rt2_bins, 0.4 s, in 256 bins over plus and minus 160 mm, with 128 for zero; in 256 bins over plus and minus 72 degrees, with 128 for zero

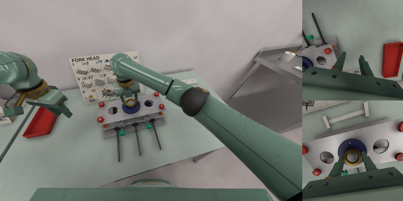R 480 111 148, 0 0 -100, 26 -96 0, 53. L 365 363 205, -1 0 -100, 15 99 0, 40. Base. Head 0 49. Camera 133 1 552, 66 0 -75, 0 -100 0

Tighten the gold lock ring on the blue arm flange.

0 128 129 128 129 128 43 154 128 128 128 128 128 128 162 128 128 128 128 128
